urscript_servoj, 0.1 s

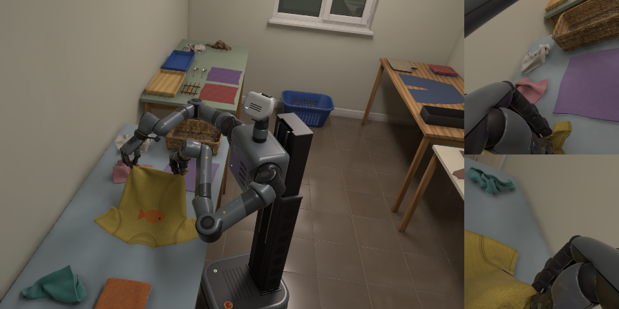R joints 37 80 -30 125 67 -68 38, 564 -241 1021, -1 -1 -100, 96 28 -1, 0, tips 16 37 124, 24 52 124, 6 50 126, -13 47 121. L joints 64 29 -56 132 61 -80 32, 356 -140 1022, -1 0 -100, -28 96 1, 0, tips 16 -38 124, 24 -53 125, 6 -52 126, -13 -48 121. Torso joints 624. Base. Camera 692 1213 2098, -33 -75 -57, -94 34 9
servoj([0.6515, 1.3908, -0.5180, 2.1844, 1.1763, -1.1934, 0.6583]) # right
rq_move(255) # right
set_thumb([0.016, 0.037, 0.124]) # right
set_index([0.024, 0.052, 0.124]) # right
set_middle([0.006, 0.050, 0.126]) # right
set_ring([-0.013, 0.047, 0.121]) # right
servoj([1.1099, 0.5135, -0.9771, 2.2960, 1.0673, -1.3880, 0.5515]) # left
rq_move(255) # left
set_thumb([0.016, -0.038, 0.124]) # left
set_index([0.024, -0.053, 0.125]) # left
set_middle([0.006, -0.052, 0.126]) # left
set_ring([-0.013, -0.048, 0.121]) # left
set_torso([0.624])
set_base([0.000, 0.000, 0.0000])

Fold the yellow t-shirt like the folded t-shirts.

servoj([0.7260, 1.3916, -0.4841, 2.1628, 1.2551, -1.2648, 0.6393]) # right
set_thumb([0.020, 0.068, 0.110]) # right
set_index([0.023, 0.035, 0.117]) # right
set_middle([0.006, 0.038, 0.119]) # right
set_ring([-0.012, 0.048, 0.120]) # right
servoj([1.1740, 0.4997, -0.8966, 2.2766, 1.1604, -1.4399, 0.5588]) # left
set_thumb([0.021, -0.070, 0.109]) # left
set_index([0.023, -0.035, 0.117]) # left
set_middle([0.006, -0.040, 0.120]) # left
set_base([0.000, 0.000, -0.0002])
